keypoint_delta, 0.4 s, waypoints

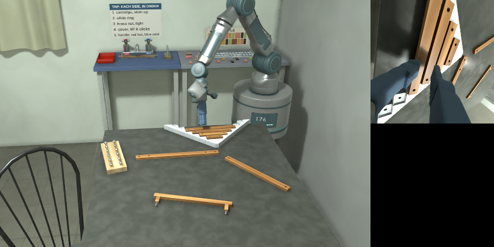R 85 771 1478, 6 85 -53, 11 -53 -84, 26. Base. Camera 1584, 0 46 89, 100 0 0

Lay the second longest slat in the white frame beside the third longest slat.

R597473359474508528445517524 B500500500
